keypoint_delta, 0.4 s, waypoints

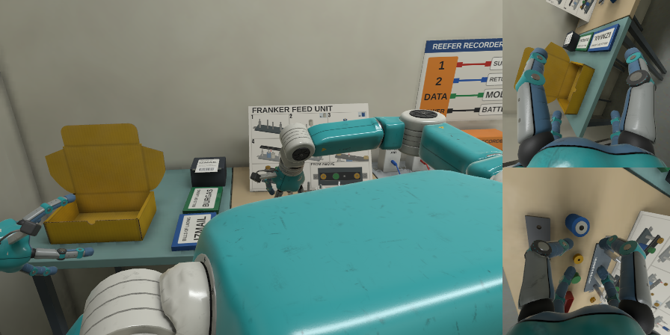R 75 441 810, -10 89 44, 54 -32 78, 54, tips 0 -33 123, 33 0 123, 0 34 123, -34 0 123. L -366 349 517, 37 37 85, 87 19 -46, 126, tips 0 73 123, 73 0 123, 0 -73 123, -73 0 123. Base. Camera 532, -1 40 92, 100 3 0

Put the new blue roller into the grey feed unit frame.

R467509504494501496493498506t500500500i500500500m500500500r500500500 L500500500500500499500500500 B500500500
